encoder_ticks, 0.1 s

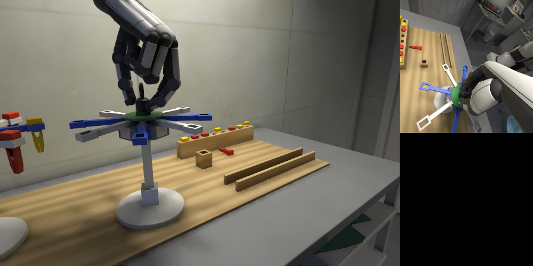R joints -40 42 52 -66 141 99, 562 356 257, 8 18 -98, -42 -89 -19, 22, tips 21 45 176, 34 87 178, 9 89 178, -14 60 82, -31 58 74. Torso joints 461. Base. Camera 64 407 329, 91 -31 -29, -33 -94 -2
1591,2521,2645,1302,3649,3178,22,21,45,176,34,87,178,9,89,178,-14,60,82,-31,58,74,461,0,0,2048

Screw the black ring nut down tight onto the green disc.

1579,2483,2706,1329,3549,3122,25,21,43,176,34,88,178,9,92,178,-14,60,82,-31,58,75,461,0,0,2048
